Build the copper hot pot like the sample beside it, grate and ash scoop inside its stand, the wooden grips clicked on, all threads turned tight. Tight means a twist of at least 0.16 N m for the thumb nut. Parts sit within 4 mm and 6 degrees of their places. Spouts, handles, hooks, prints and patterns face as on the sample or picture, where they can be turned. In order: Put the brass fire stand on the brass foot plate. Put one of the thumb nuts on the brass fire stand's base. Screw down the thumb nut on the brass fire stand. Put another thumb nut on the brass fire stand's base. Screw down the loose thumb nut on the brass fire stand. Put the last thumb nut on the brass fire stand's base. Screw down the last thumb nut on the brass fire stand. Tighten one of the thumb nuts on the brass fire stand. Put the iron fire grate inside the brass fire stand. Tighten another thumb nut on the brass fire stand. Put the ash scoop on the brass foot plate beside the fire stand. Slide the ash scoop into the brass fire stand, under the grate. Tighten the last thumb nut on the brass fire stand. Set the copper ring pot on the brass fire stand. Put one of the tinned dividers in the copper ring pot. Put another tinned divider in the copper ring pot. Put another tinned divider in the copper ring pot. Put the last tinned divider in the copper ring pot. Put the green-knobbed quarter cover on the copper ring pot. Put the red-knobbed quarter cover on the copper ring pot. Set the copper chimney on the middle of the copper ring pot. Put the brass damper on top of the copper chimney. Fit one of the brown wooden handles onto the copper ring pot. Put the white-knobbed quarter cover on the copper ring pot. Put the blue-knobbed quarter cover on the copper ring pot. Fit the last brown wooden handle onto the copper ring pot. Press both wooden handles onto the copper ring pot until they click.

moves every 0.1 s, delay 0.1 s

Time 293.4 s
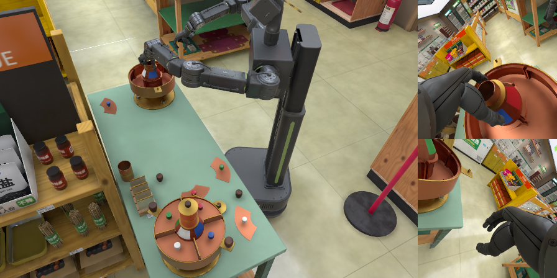C548 R469752663500600500404500528034t512516604i520562605m505563606r492534556l482532550e558699692 L432743602505599509570503428080t514505604i520412605m505414605r492467551l482467547e493698523

Lm500502500r500500502l500500501
Ll500500501
Li500501500r500500502l500500501
Li500502501l500500501
Li500503501
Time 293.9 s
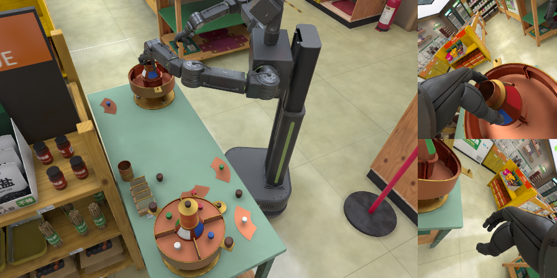C548 R469752663500600500404500528034t512516604i520562605m505563606r492534556l482532550e558699692 L432743602505599509570503428076t513504605i520412605m505418605r492466555l482467548e493698523

Li500504501l501500501
Li500505500l501501501
L501500499
hold
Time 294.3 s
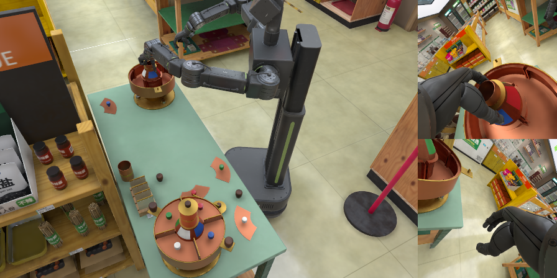C548 R469752663500600500404500528034t512516604i520562605m505563606r492534556l482532550e558699692 L432743602505599509570503428073t513503605i520418606m505418605r492466555l482467550e493698523

hold
hold
L501494499
L501488500
L501478500
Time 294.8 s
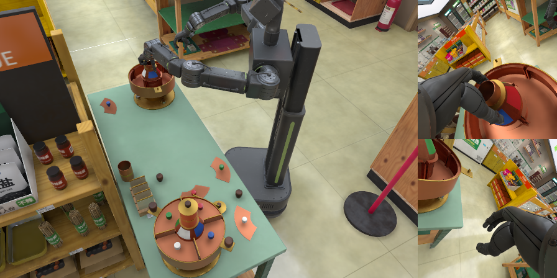C548 R469752663500600500404500528034t512516604i520562605m505563606r492534556l482532550e558699692 L432743602505599509570502428073t513503605i520418605m505418605r492466555l482467550e493698523

L501470499
L501469499
L502474498
L502484499
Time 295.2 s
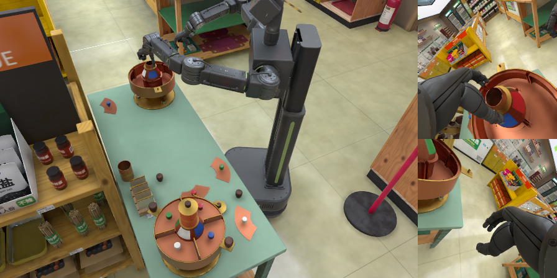C548 R469752663500600500404500528034t512516604i520562605m505563606r492534556l482532550e558699692 L432735603505599509570503428073t513503605i520418605m505418605r492466555l482467550e493694524

hold
hold
hold
hold
L502495494500498499500t500495500i500506500m500506500
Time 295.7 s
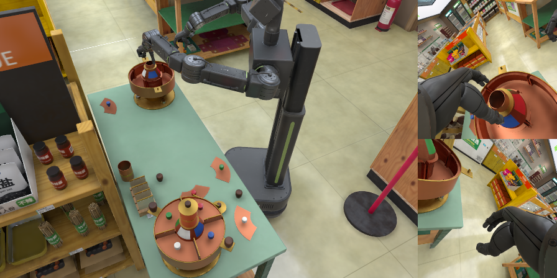C548 R469752663500600500404500528034t512516604i520562605m505563606r492534556l482532550e558699692 L432732603505599509570503428073t513503605i520418605m505418605r492466555l482467550e493693524

L502491487500495499500t500490500i500512500m500511500
L503490475500490499500t500489500i500513500m500512500
L504492464501485499500t500490500i500512500m500512500e502482463
L506497453501480499500t500490500i500512500m500512500
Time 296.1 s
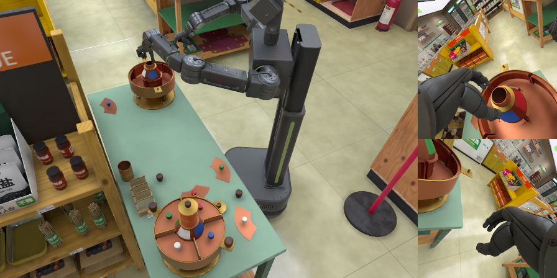C548 R469752663500600500404500528034t512516604i520562605m505563606r492534556l482532550e558699692 L432730599506599509574502433051t513493605i520431605m505429605r492466555l482467550e493691521

L507500446502477499500t500490500i500512500m500512500
L507504442501475499500t500490500i500512500m500512500
L507505441502475499500t500490500i500505500m500505500
L507507441501475499500t500490500i500504500m500505500e513487457
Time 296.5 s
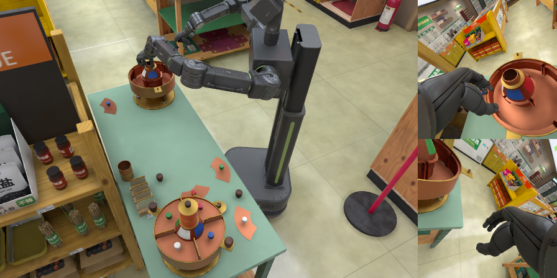C548 R469752663500600500404500528034t512516604i520562605m505563606r492534556l482532550e558699692 L433730582504599512589502454024t513481605i520446605m505444605r492466555l482467550e495685505

L507507441502475498500t501489497i499506498m500506498r500500499e514489459
L507509441502474498500t500499500i500502500m500502500r500499500
L507509441502474499500t500493498i500502499m500502499r500500499
L507510441501474499500t501482494i499507498m500507497r500500498l500499498
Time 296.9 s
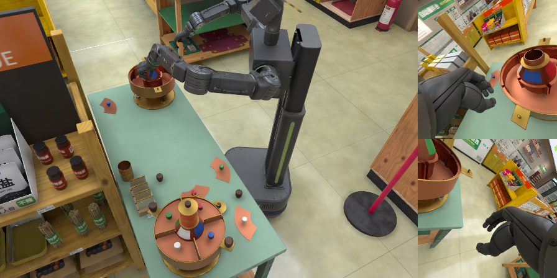C548 R469752663500600500404500528034t512516604i520562605m505563606r492534556l482532550e558699692 L435733561501599515599502484010t513472604i520450605m505449605r492466555l482467550e500681487

L507509441501474499500t500501501i500498501m500499501r500500501l500500501e516499467
L507510441501475499500r500500501l500500501e516500469
L507509441502475500500e517501470
L507510441502475500500e517503471
